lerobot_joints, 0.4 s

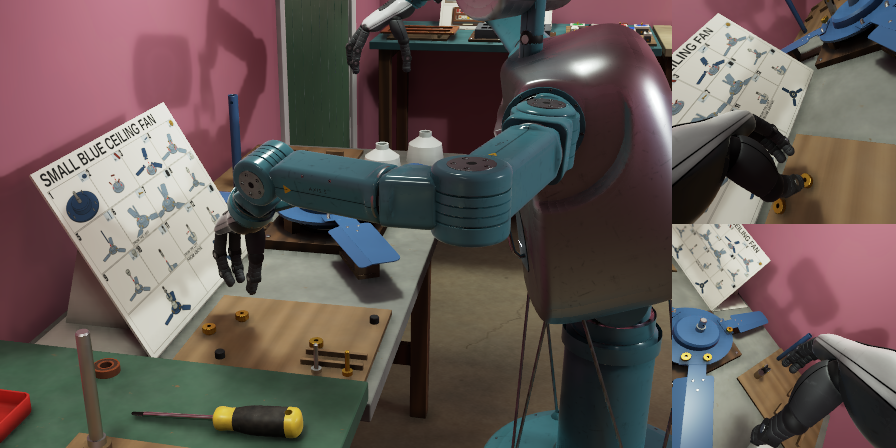R joints 150 67 -88 129 98 -85 51, 468 -230 273, 0 0 -100, 97 26 0, 86, tips 15 -4 124, 21 97 125, 4 98 125. L joints 114 81 -94 103 103 -54 -21, 562 381 71, 0 0 -100, -78 62 0, 28, tips 15 -26 124, 24 -68 126, 6 -69 126. Torso joints 96. Base. Camera 146 1512 616, 22 -91 -36, -97 -23 -2
{"right_j1.pos": 150.0, "right_j2.pos": 66.7, "right_j3.pos": -87.8, "right_j4.pos": 129.4, "right_j5.pos": 98.3, "right_j6.pos": -85.1, "right_j7.pos": 50.6, "right_grip.pos": 90, "right_thumb_x.pos": 14.8, "right_thumb_y.pos": -4.1, "right_thumb_z.pos": 124.1, "right_index_x.pos": 21.0, "right_index_y.pos": 97.1, "right_index_z.pos": 125.3, "right_middle_x.pos": 4.1, "right_middle_y.pos": 97.6, "right_middle_z.pos": 125.3, "left_j1.pos": 113.5, "left_j2.pos": 81.0, "left_j3.pos": -93.9, "left_j4.pos": 102.5, "left_j5.pos": 103.2, "left_j6.pos": -54.0, "left_j7.pos": -21.4, "left_grip.pos": 29, "left_thumb_x.pos": 15.4, "left_thumb_y.pos": -25.5, "left_thumb_z.pos": 124.2, "left_index_x.pos": 23.8, "left_index_y.pos": -67.9, "left_index_z.pos": 125.6, "left_middle_x.pos": 6.3, "left_middle_y.pos": -68.6, "left_middle_z.pos": 125.6, "t1.pos": 95.6, "forward.pos": 0.0, "left.pos": 0.0, "turn_left.pos": 0.0}

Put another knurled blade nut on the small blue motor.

{"right_j1.pos": 150.0, "right_j2.pos": 66.7, "right_j3.pos": -87.8, "right_j4.pos": 129.4, "right_j5.pos": 98.3, "right_j6.pos": -85.1, "right_j7.pos": 50.6, "right_grip.pos": 90, "right_thumb_x.pos": 14.9, "right_thumb_y.pos": -4.5, "right_thumb_z.pos": 124.1, "right_index_x.pos": 21.0, "right_index_y.pos": 96.5, "right_index_z.pos": 125.2, "right_middle_x.pos": 4.2, "right_middle_y.pos": 98.0, "right_middle_z.pos": 125.3, "left_j1.pos": 111.5, "left_j2.pos": 81.7, "left_j3.pos": -94.8, "left_j4.pos": 102.6, "left_j5.pos": 100.7, "left_j6.pos": -50.5, "left_j7.pos": -19.2, "left_grip.pos": 29, "left_thumb_x.pos": 15.3, "left_thumb_y.pos": -26.0, "left_thumb_z.pos": 124.3, "left_index_x.pos": 23.8, "left_index_y.pos": -68.0, "left_index_z.pos": 125.6, "left_middle_x.pos": 6.3, "left_middle_y.pos": -69.3, "left_middle_z.pos": 125.7, "t1.pos": 95.6, "forward.pos": 0.1, "left.pos": 0.0, "turn_left.pos": 0.0}
